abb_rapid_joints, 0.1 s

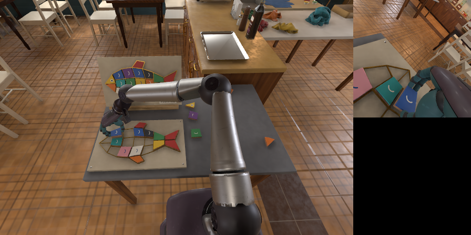R joints -2 69 65 78 -33 44 -52, 457 430 50, 0 0 -100, -27 96 0, 46, tips 15 16 124, 23 77 125, 7 77 125, -10 42 56, -22 41 51. Torso joints 625. Base. Head -3 52. Camera 18 151 704, 62 -3 -79, -5 -100 0
MoveAbsJ [-1.8,68.7,64.7,77.6,-32.7,44.4,-51.8], vmax, fine, tool0;
g_MoveTo 46.0;
Set_thumb [14.9,16.0,124.1];
Set_index [23.5,76.9,125.1];
Set_middle [6.6,77.1,125.2];
Set_ring [-9.7,42.0,56.2];
Set_little [-21.9,41.4,51.0];
Set_torso [624.8];
Set_base [0.0,0.0,0.0];
Set_head [-2.8,51.7];

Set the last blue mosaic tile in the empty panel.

MoveAbsJ [-1.8,69.3,64.6,77.6,-32.9,44.0,-52.5], vmax, fine, tool0;
g_MoveTo 31.2;
Set_thumb [16.2,28.5,122.2];
Set_index [22.8,70.2,124.2];
Set_middle [6.4,70.5,123.0];
Set_ring [-9.8,42.2,56.0];
Set_little [-21.5,41.4,51.0];
Set_base [0.0,-0.1,0.0];
Set_head [-3.0,51.7];
